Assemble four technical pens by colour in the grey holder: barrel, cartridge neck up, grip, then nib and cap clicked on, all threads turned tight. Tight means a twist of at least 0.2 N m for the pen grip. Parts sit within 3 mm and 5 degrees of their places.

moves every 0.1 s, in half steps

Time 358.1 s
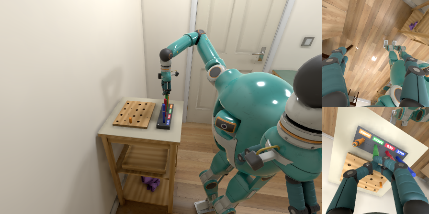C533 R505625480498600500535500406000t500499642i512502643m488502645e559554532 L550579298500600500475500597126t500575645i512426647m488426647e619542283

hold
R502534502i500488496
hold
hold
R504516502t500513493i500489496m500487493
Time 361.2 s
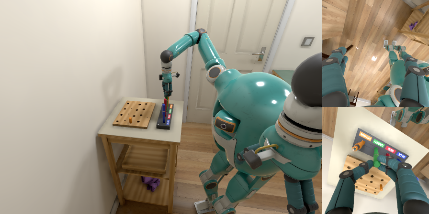C533 R507627482499600499535500407008t500488645i512513647m488513646e561553532 L549579298500600500475500597126t500575645i512426647m488426647e619542283

R500488500t500504499
R500492500
hold
R500498500
hold
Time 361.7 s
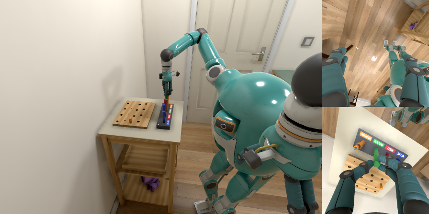C533 R507625482499600499536500407008t500488646i512513647m488513646e561552532 L549579298500600500475500597126t500575645i512426647m488426647e619542283

hold
hold
R500512500t500502499i500498499m500498499
R500520500t500501500i500499500m500499500
R500516500t500498500i500502500m500502500
Rt500497500i500503500m500503500
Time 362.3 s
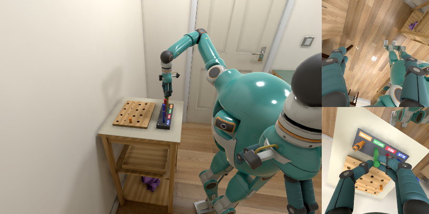C533 R507628482499600499535500406009t500487646i512513647m488513646e561553532 L549579298500600500475500597126t500575645i512426647m488426647e619542283

Rt500496500i500504500m500505500
R500498500t500491500i500508500m500508500
R500486500t500487500i500512500m500512500
R494474498i500510500
R473476487m500506500
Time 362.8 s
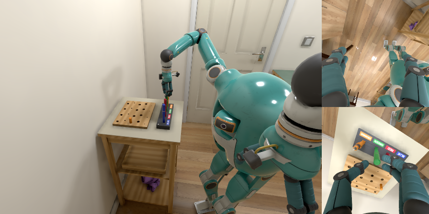C533 R507625482499600499536500407033t500474646i512524647m488524646e561552532 L549579298500600500475500597126t500575645i512426647m488426647e619542283

R449490476
R428510465
R412524458e382606489
R408530454e383602471
R408530452e396588455
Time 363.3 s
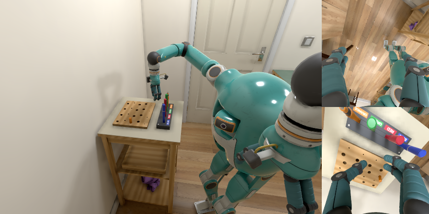C533 R487627473499600499535499406038t500472646i512527647m488526646e535575530 L549579298500600500475500597126t500575645i512426647m488426647e619542283

R408534452e408574446
R406532454
R408534456500500500500
R410538456
R414540458
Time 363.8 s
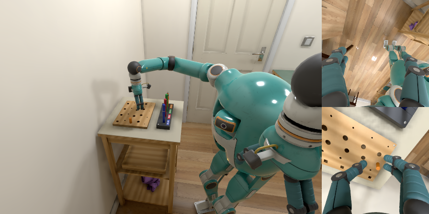C533 R462636460501600499535499406038t500472646i512527647m488527646e514591513 L549579298500600500475500597126t500575645i512426647m488426647e620542284

R424548462
R449550476
R476544491
R492528500
R498512500
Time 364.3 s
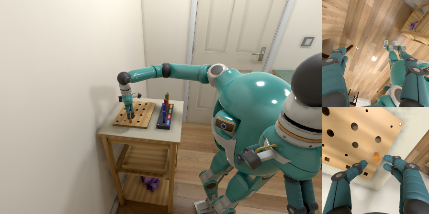C533 R450647455500600499535499406038t500472646i512527647m488527646e507597504 L549579298500600500475500597126t500575645i512426647m488426647e620542283

hold
hold
hold
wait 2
R500508500t500506500i500494500m500495500
R500518502500500502500
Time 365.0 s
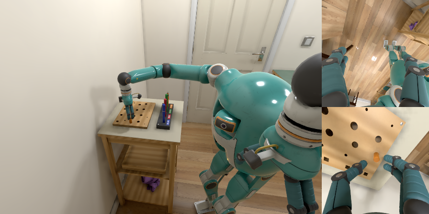C533 R450648455499600499535499406036t500473646i512526647m488526646e507598504 L549579298500600500475500597126t500575645i512426647m488426647e620542283

R502526502t500506500
R502526502t500506500i500494500m500495500
R500520500t500506500i500494500m500495500
R500510500t500506500i500494500
R500504500t500506500i500494500m500495500
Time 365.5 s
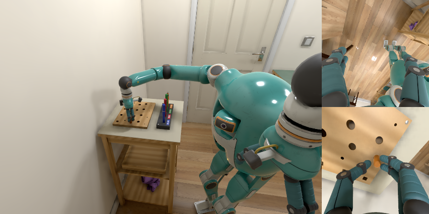C533 R450653455499600499535499406018t500483646i512517647m488518646e508600504 L549579298500600500475500597126t500575645i512426647m488426647e620542283

Rt500506500i500494500m500495500
Rt500506500i500494500
Rt500506500i500494500m500495500
Rt500500499i500499499m500495500
Rt500503498i500497498m500499499
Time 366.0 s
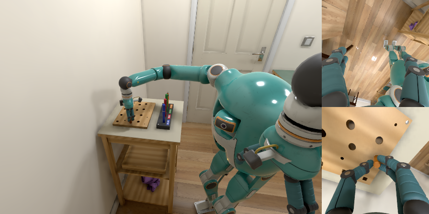C533 R450653455499600499535499406008t500488647i512512648m488514647e508600504 L549579298500600500475500597126t500575645i512426647m488426647e620542283

Rt500504498i500497498
R500498500
R500490500
R500482500m500498500
R500472500
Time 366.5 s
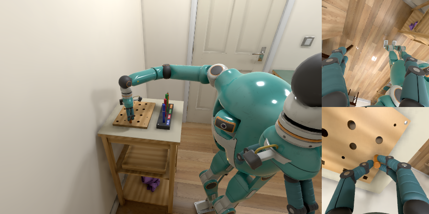C533 R450651455499600499535499406008t500488646i512512647m488515646e508599504 L549579298500600500475500597126t500575645i512426647m488426647e620542283

R504462502
R517444513
R535432526
R554434541
R570446551500500498500
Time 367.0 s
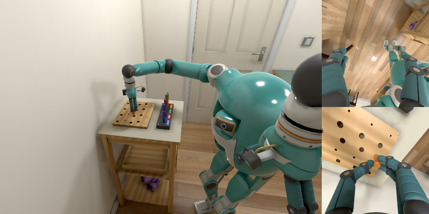C533 R458637460498600499535499406008t500488646i512512647m488514647e512592512 L549579298500600500475500597126t500575645i512426647m488426647e620542283

R577454558
R581458558
R581460558
R581460560
R581458560
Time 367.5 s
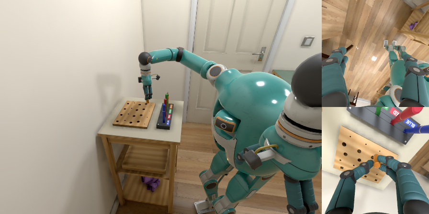C533 R479626476499600499535500406008t500488646i512512647m488514647e532577529 L549579298500600500475500597126t500575645i512426647m488426647e620542283

R581458560
R579460558
R579460558e622394498
R577466558
R572476555
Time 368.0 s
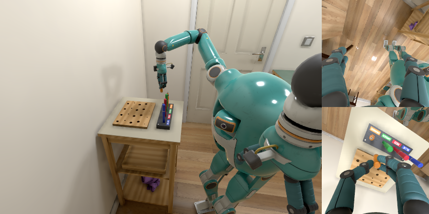C533 R501616491499600499535500406008t500488646i512512647m488514647e564550531 L549579298500600500475500597126t500575645i512426647m488426647e619542283

R548498538
R525516521
R508518506
R500508502
hold
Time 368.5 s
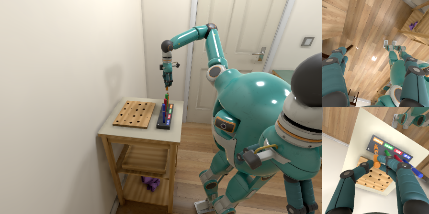C533 R508617496500600499535499406008t500488646i512512647m488514647e574545529 L549579298500600500475500597126t500575645i512426647m488426647e619542283

hold
hold
R500500500
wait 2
R506508500
R510516502
